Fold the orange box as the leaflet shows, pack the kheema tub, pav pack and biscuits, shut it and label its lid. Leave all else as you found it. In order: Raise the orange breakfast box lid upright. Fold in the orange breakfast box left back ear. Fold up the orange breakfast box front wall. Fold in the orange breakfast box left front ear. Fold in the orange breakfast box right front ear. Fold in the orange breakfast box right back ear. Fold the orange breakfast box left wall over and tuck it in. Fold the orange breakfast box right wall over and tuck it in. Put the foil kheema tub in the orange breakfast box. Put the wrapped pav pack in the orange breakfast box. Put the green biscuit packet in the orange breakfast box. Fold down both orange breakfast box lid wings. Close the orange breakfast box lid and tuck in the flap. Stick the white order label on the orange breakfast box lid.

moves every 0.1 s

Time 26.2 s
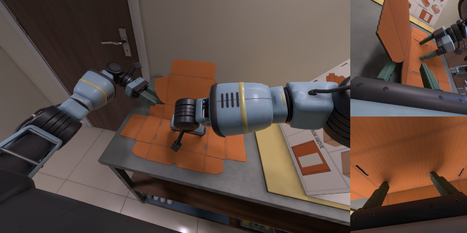C548 R513616337508593535403500525099e574536287 L482600366582547468476479405057e416574310 E513547

R504514499470502507500 L493527495521504519500
R503513499481501504500 L493529496518503518500
L493526495514502517500
R502511499 L491512486508501510500
L490498477502500503500
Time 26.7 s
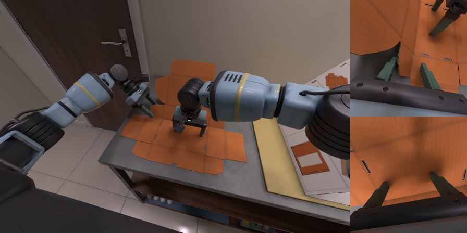C548 R513617337501600507403500525099e572542288 L478612362562577483473500404057e404576305 E513547

L493492472
L500492471
L509493473
L518493477e494499497
L525495485
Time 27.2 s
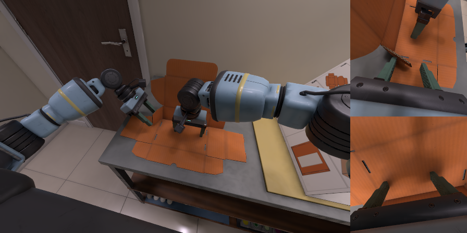C548 R513617337502600507403500525099e572542288 L479608347562577483474500403057e395576300 E513547

L529498495500500500500
L530503504
L525504509
L503500505
L478494501
